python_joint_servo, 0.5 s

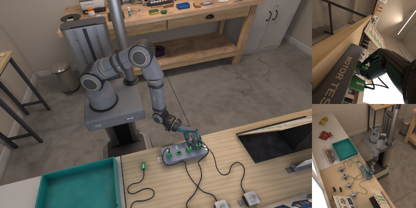R joints -71 56 -11 119 20 -68 -58, 376 381 52, 90 9 -43, -1 98 18, 3, tips 5 32 102, 12 59 106, 5 38 52. Torso joints 587. Base. Camera 742 150 783, -67 12 -73, 24 97 -7
arm.servo_j([-1.237, 0.978, -0.197, 2.071, 0.345, -1.180, -1.016])
arm.gripper.move(0.003)
arm.move_thumb(0.005, 0.032, 0.102)
arm.move_index(0.012, 0.059, 0.106)
arm.move_middle(0.005, 0.038, 0.052)
torso.move(0.587)
base.move(0.000, 0.000, 0.000)

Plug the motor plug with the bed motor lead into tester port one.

arm.servo_j([-1.232, 0.924, -0.198, 2.086, 0.331, -1.068, -1.030])
arm.gripper.move(0.004)
arm.move_thumb(0.005, 0.031, 0.102)
arm.move_index(0.012, 0.060, 0.106)
